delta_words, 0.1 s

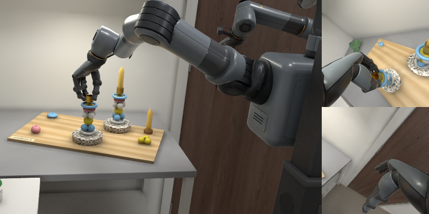R 272 290 1481, 0 100 0, -23 0 97, 96, tips 17 -13 122, 29 106 123, 6 107 125, -18 107 121. L -206 403 1278, 18 98 -10, 87 -21 -45, 19, tips 17 -28 123, 25 -64 125, 6 -65 124, -13 -40 62. Base. Camera 1382, 3 31 95, 99 -11 0

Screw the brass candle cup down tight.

R away 1t500500500 L right 1 down 4 cw 25 tipright 1 close 15t502473490i499515495m500514494r500500497 B500500500
